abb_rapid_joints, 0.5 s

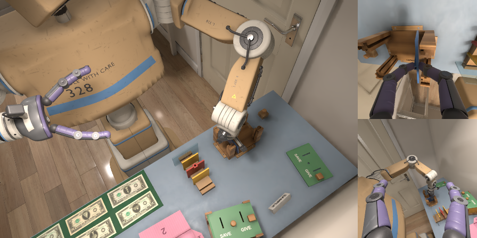R joints 73 48 -34 144 -45 4 -132, 280 -31 1349, 15 98 -14, 89 -20 -41, 126, tips 0 -74 146, 0 74 147. L joints 92 26 -129 93 -67 7 -112, 324 317 881, -23 19 -96, 2 -98 -20, 3, tips 0 8 145, 0 -11 146. Torso joints 595. Base. Camera 656 15 1770, -49 17 -86, 50 86 -11
T_ROB_R: MoveAbsJ [72.8,48.4,-33.8,143.6,-44.8,3.8,-131.6], vmax, fine, tool0;
T_ROB_R: g_MoveTo 126.1;
T_ROB_R: Set_thumb [0.0,-74.4,146.1];
T_ROB_R: Set_index [0.0,73.6,146.7];
T_ROB_L: MoveAbsJ [92.1,25.6,-129.4,93.0,-66.8,7.2,-111.8], vmax, fine, tool0;
T_ROB_L: g_MoveTo 2.9;
T_ROB_L: Set_thumb [0.0,8.5,145.1];
T_ROB_L: Set_index [0.0,-11.0,145.7];
Set_torso [594.7];
Set_base [0.0,0.0,0.0];

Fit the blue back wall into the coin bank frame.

T_ROB_L: MoveAbsJ [106.5,41.5,-124.9,104.9,-71.0,16.1,-115.8], vmax, fine, tool0;
T_ROB_L: g_MoveTo 0.0;
T_ROB_L: Set_thumb [0.0,-11.6,133.5];
T_ROB_L: Set_index [0.0,20.0,127.8];
